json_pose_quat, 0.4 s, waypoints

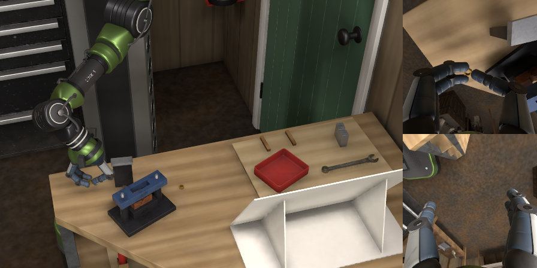R 661 -199 184, 0 0 -100, 100 0 0, 126, tips 0 -75 146, 12 74 147, -12 74 147. L 549 73 66, 0 1 -100, 10 99 1, 3, tips 0 10 129, 12 -10 131, -12 -9 130. Base. Camera 1667 448 1285, -74 -6 -67, -8 100 0
{"right": {"position": [0.661, -0.199, 0.184], "rotation": [0.001, -0.707, -0.707, 0.001], "gripper": 0.126, "thumb": [0.000, -0.075, 0.146], "index": [0.012, 0.074, 0.147], "middle": [-0.012, 0.074, 0.147]}, "left": {"position": [0.549, 0.073, 0.066], "rotation": [0.002, -0.051, -0.999, -0.003], "gripper": 0.003, "thumb": [0.000, 0.010, 0.129], "index": [0.012, -0.010, 0.131], "middle": [-0.012, -0.009, 0.130]}, "base": [0.000, 0.000, 0.000]}

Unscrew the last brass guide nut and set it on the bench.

{"left": {"position": [0.532, 0.048, 0.009], "rotation": [0.001, -0.097, -0.995, 0.001], "gripper": 0.000, "thumb": [0.000, 0.009, 0.127], "index": [0.012, -0.008, 0.130], "middle": [-0.012, -0.008, 0.130]}}
